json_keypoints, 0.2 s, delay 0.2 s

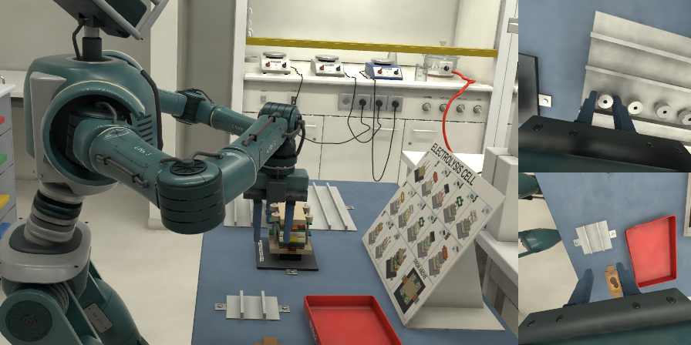R 356 -258 170, 0 0 -100, 99 -13 0, 42. L 452 232 19, 0 1 -100, 13 99 1, 29. Base. Camera 128 -1343 619, 17 94 -29, 99 -16 5
{"right": {"points": [356.4, -258.6, 290.5, 325.3, -254.3, 170.6, 386.5, -262.5, 170.3]}, "left": {"points": [452.2, 231.2, 139.1, 454.7, 256.3, 19.3, 448.6, 208.1, 18.9]}, "base": [0.0, 0.0, 0.000]}

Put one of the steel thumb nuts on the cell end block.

{"right": {"points": [356.3, -258.4, 290.5, 325.3, -254.3, 170.6, 386.4, -262.5, 170.3]}, "left": {"points": [452.1, 231.2, 146.1, 452.9, 242.2, 26.2, 450.4, 222.2, 26.0]}, "base": [0.0, -0.1, 0.000]}
